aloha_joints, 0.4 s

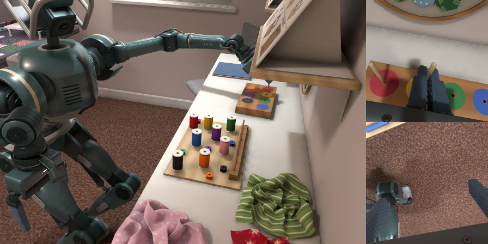R joints -1 92 18 116 -81 105 -153, 336 -423 60, 0 0 -100, 0 -100 0, 110. L joints 99 55 -93 62 -97 46 12, 702 458 99, 77 2 -64, 3 -100 0, 4. Torso joints 218. Base. Camera 793 -769 571, -31 81 -50, 93 37 3
[1.720, 0.956, -1.627, 1.081, -1.692, 0.805, 0.214, 0.03, -0.023, 1.602, 0.322, 2.022, -1.409, 1.824, -2.662, 1.00, 0.218, 0.000, 0.000, 0.000]

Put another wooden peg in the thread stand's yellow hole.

[1.717, 0.962, -1.628, 1.089, -1.694, 0.801, 0.218, 0.00, -0.024, 1.603, 0.322, 2.022, -1.409, 1.824, -2.662, 1.00, 0.218, 0.000, 0.000, 0.000]
